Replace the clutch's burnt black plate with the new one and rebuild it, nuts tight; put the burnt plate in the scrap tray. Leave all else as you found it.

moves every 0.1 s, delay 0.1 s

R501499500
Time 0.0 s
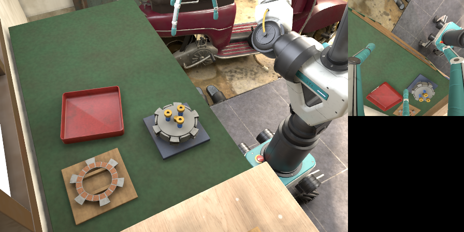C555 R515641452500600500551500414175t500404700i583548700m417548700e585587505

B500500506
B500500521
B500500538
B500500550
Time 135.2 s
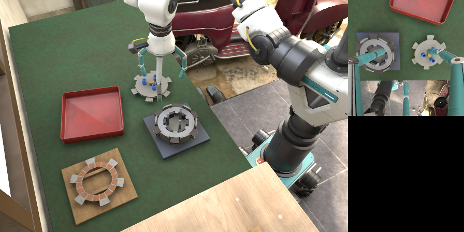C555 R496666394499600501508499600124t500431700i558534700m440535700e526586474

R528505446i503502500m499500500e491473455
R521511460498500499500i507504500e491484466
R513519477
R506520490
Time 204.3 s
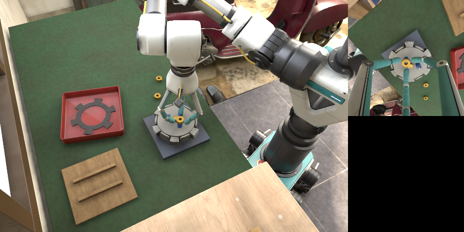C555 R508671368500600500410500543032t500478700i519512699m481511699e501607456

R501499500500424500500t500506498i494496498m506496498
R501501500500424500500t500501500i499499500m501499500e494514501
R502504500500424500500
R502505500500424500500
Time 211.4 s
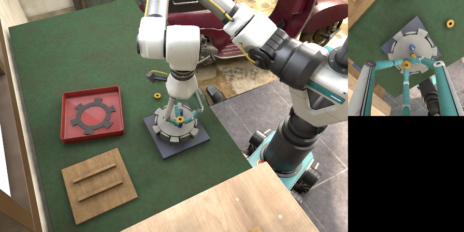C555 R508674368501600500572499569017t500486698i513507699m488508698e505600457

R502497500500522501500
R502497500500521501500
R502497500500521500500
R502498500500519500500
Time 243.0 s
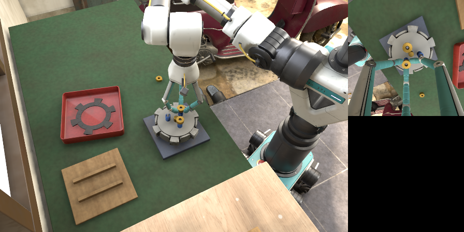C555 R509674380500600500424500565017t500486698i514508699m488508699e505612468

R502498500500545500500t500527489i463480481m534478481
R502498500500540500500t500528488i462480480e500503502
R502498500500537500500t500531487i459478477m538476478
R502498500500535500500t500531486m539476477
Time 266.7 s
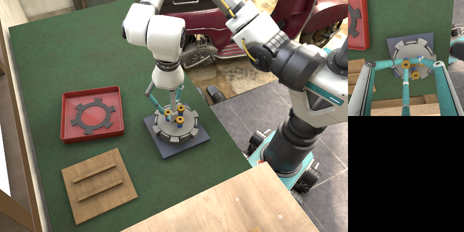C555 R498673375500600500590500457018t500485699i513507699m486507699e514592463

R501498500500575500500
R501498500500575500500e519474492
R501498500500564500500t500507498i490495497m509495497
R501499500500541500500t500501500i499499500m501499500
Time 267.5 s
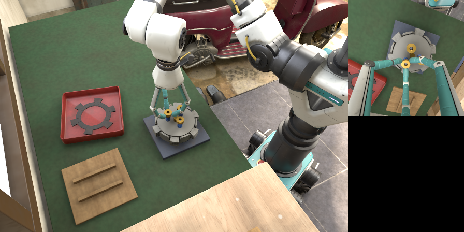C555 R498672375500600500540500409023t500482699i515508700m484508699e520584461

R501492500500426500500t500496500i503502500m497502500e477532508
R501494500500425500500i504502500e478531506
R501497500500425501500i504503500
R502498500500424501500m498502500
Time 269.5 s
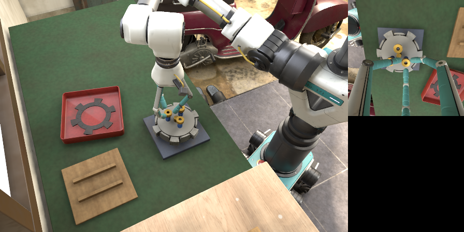C555 R498671375500600500402500482021t500482699i514508698m486508698e502612463

R501505500500424500500t500497501i504502501m496502501
R501505500500424500500
R502504500500435500500i505502502m496503502
R502502500500458500500i502501501
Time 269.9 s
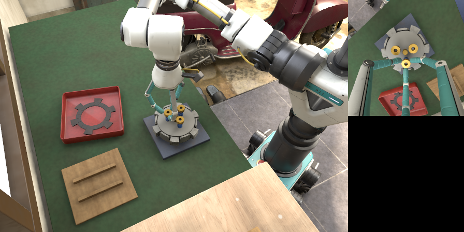C555 R498673375500600500443500418028t500479699i517510699m482510699e501614463

Rt500505500i496498500m504498500
R502499500500493501500
Rt500505500i495497500m505497500
Rt500505500i496498500m504498500
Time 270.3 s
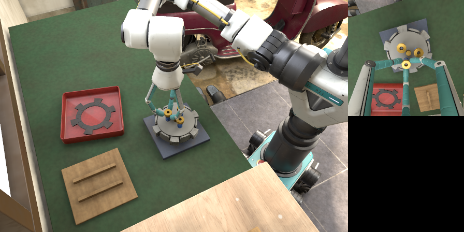C555 R498673375500600500467500406021t500483700i515509700m485509700e501615463

R501498500t500503499i496498499m504498499
Rt500510496i487493495m513493495
Rt500517493i478487490m522488490
Rt500519493i476486489m524486489
R501498499500503500500e498505500
R501498499500522500500e498505500
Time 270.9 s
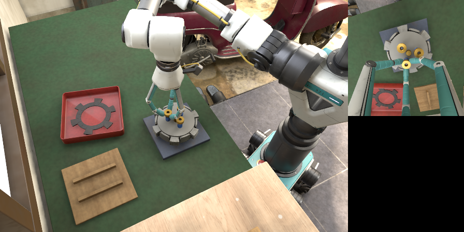C555 R498673375500600500466500406017t500486699i514508699m487508699e501615463

R501498499500546500500
R502498500500565500500i476487489
R502498499500573500500
R502498499500575500500
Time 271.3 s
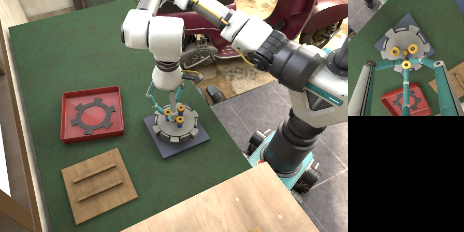C555 R498673375500600500417500445017t500486699i514507699m487508699e501614463

R502498499500575500500
R501498500500576500500e502499503
R501498500500576501500
R501498499500576501500
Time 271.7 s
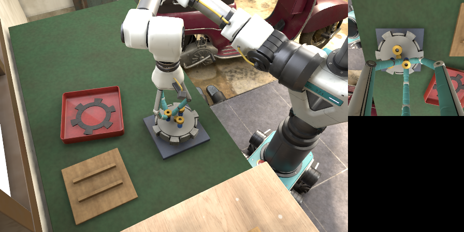C555 R498673375500600500405500530017t500485699i514507699m487508699e503612463

R501498499500575501500i475488490m522485490
R501498500500575500500
R501498500500576500500e503496502
R501498500500576500500
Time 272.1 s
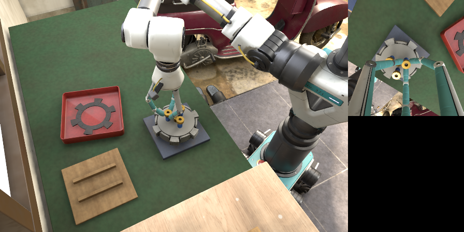C555 R498673375500600500464500593017t500486699i513508699m486507699e504609463

R501498500500576500500
R501498500500575501500
R502498500500575501500
R502498500500576500500e506490501
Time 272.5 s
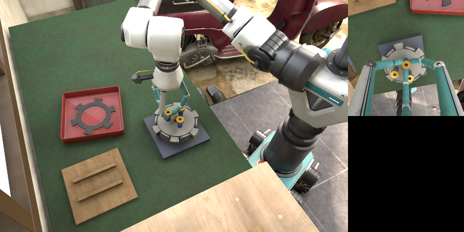C555 R498674375500600500541500591017t500486699i513508699m486508699e506606463

R501498500500576500500
R501498500500576500500
R502498500500575500500
R502498500500575500500e510485500
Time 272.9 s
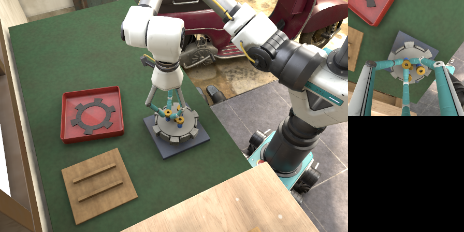C555 R498674375500600500599500514017t500486699i513508699m487508699e510599463

R502498500500576500500
R502498500500576500500
R502498500500576500500
R502498500500575500500e516477495
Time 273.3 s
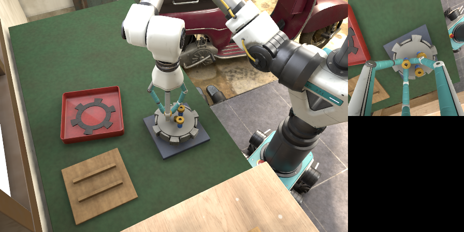C555 R498674375500600500573500431017t500486699i513508699m487507699e515592463

R502498500500573500500t500514495i480490492m519489492
R502498500500554500500t500505498i492496497m507496497
R501498500500528500500t500499500i501500500m500501500
R501496500500490500500t500499500i501501500m499500500
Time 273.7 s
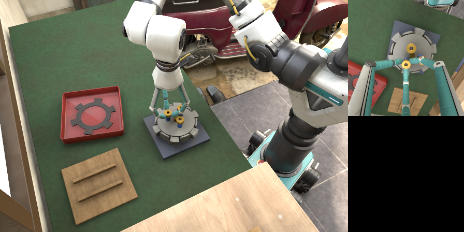C555 R498674375500600500514500401020t500484699i514508699m486508699e520584461

R501494500500457500500e485521506
R501492500500436500500t500500499i500501500m499500500e480529508
R501491500500427500500t500497500i503501500m498502500e479530507
R501493500500425501500t500495500i504502500m496503500e481528505
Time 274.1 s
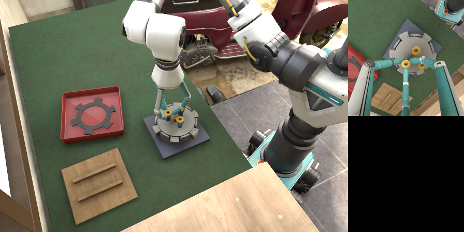C555 R498672375500600500568500427023t500482699i516509700m484509699e515591463

R502495500500425501500i504502500e483526503
R502498500500425500500
R501499500500425500500
R501499500500424500500
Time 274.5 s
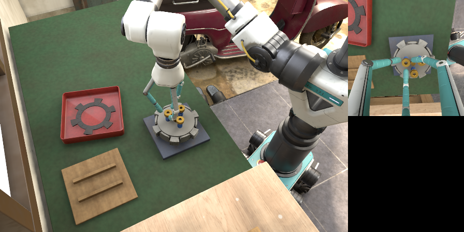C555 R498671375500600500600500508032t500478699i520511700m480511700e510599463

R502499500500424500500
R502499500500424500500
R502499500500425500500
R501499500500425501500e490518501
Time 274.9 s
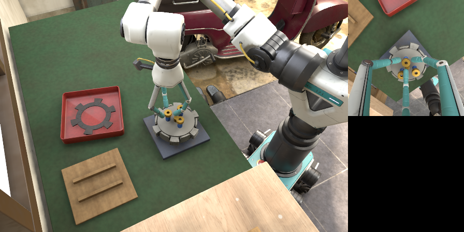C555 R498671375500600500556500583032t500478699i520511700m480511700e507604463

R501499500500425501500
R501499500500424500500
R502499500500424500500
R502499500500424500500
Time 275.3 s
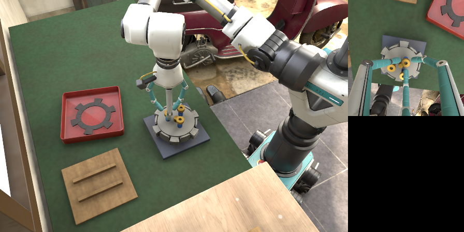C555 R498671375500600500481500598032t500478699i520511700m480511700e505607463

R501498500500424500500
R501499500500425500500e494513500
R501499500500425500500t500501501i498499500m502499500
R502500500500425500500t500503499i494497498m505497498
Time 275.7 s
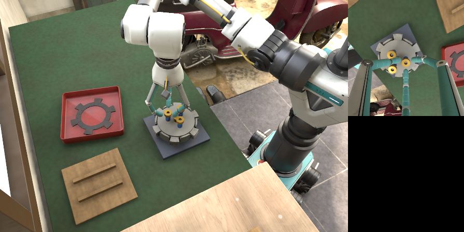C555 R498671375500600500407500536032t500478699i519511700m480511700e503611463

R502501500500424500500t500501500i499499500m501499500
R502503500500424500500
R501505500500424500500m499501501e495513500
R501505500500424500500e495513500
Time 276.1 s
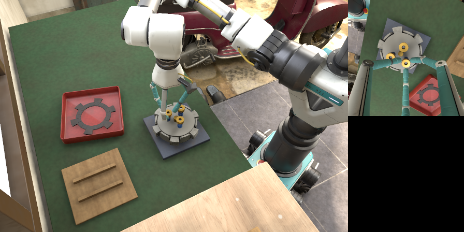C555 R498672375500600500414500450029t500479699i518510700m482510699e502614463

R501504500500427500500e495513500
R502502500500447500500
R502501500500470500500t500501500i498499500m502499500
R502499500500488500500t500504500i495498500m504498500
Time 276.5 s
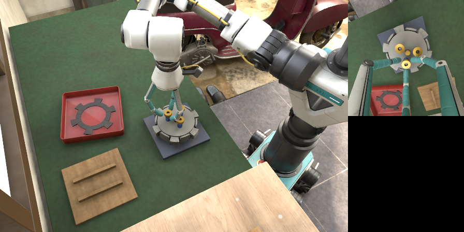C555 R498674375500600500464500407028t500479699i518510700m483510699e500616463

Rm504498500
Rt500504500i495497500m504498500
Rt500504500i500499500m500499500
R501499500
Rt500505498i491495496m509495497
Rt500512495i481489492m519490492
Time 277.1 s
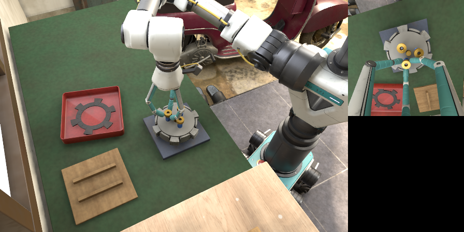C555 R498674375500600500468500405018t500485699i514508699m487507699e500616463

Rt500518493i473485488m526486489
Rt500526489i465480482m534481483
R502498500500502500500t500531486i459477477m540478478
R502498500500511500500i458476476
R501498500500527501500
R501498499500542501500m540476477
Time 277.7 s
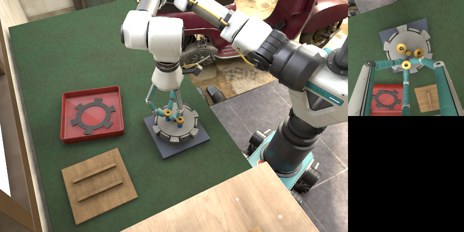C555 R498674375500600500461500408016t500486698i513508699m488508699e501616463

R501498499500550500500
R501498499500553500500
R501498499500553500500
R501498499500554500500i457478476m539476478e501500501
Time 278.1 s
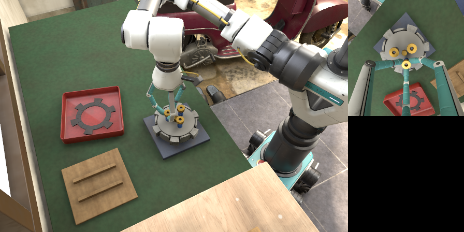C555 R498674375500600500417500444016t500486698i514507699m488508699e501614463

R501498500500554500500
R501498500500554500500
R501498500500554500500
R501498500500554500500
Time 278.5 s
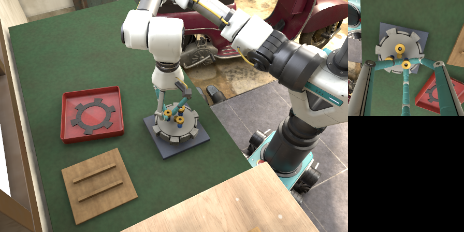C555 R498674375500600500400500505016t500486698i513507699m488508699e502613463

R501498500500554500500e501499501
R501498500500554500500
R501498500500554500500
R501498500500554500500
